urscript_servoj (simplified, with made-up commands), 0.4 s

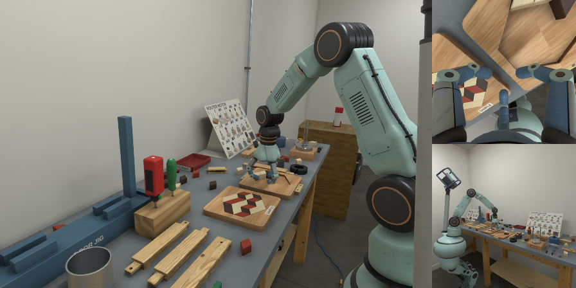R joints 24 18 109 3 43 126, 402 -199 62, 1 -5 -100, -88 -47 1, 45, tips 0 -31 132, 27 15 133, -26 15 132. Torso joints 233. Base. Camera -35 677 487, 59 -76 -29, -79 -62 2
servoj([0.4271, 0.3142, 1.8995, 0.0444, 0.7432, 2.2009])
rq_move(175)
set_thumb([0.000, -0.031, 0.132])
set_index([0.027, 0.015, 0.133])
set_middle([-0.026, 0.015, 0.132])
set_torso([0.233])
set_base([0.000, 0.000, 0.0000])

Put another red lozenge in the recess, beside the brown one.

servoj([0.2458, 0.1767, 2.1125, 0.0196, 0.6766, 2.1496])
